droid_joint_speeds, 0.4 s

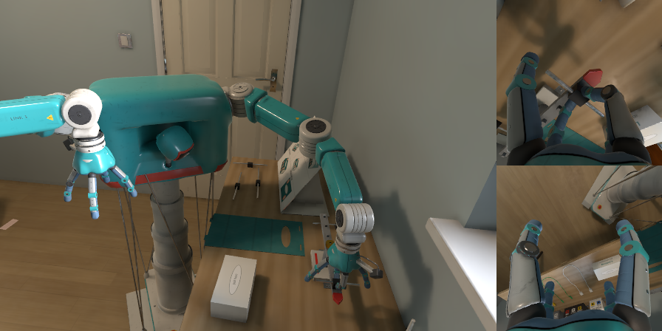R joints 90 66 -61 127 109 -95 4, 338 -199 331, -1 0 -100, 20 98 0, 126, tips 0 -73 123, 72 0 123, 0 72 123, -72 0 123. L joints 78 41 -87 45 -81 74 -10, 608 335 109, 0 1 -100, 88 -48 -1, 13, tips 0 12 122, 76 0 121, 0 -14 122, -80 0 121. Torso joints 461. Base. Camera 1049 -148 780, -79 37 -49, 39 92 5

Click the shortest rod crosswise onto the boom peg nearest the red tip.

[0.00, 0.00, 0.00, 0.00, 0.00, 0.00, 0.00, 0.00, 0.000, 0.000, 0.000, 0.000, 0.000, 0.000, 0.000, 0.000, 0.000, 0.000, 0.000, 0.000, 0.01, 0.02, 0.00, 0.03, 0.00, 0.01, 0.02, 1.00, 0.000, 0.053, 0.048, 0.000, 0.000, 0.000, 0.000, -0.070, 0.082, 0.000, 0.000, 0.000, 0.000, 0.000, 0.000, 0.000]
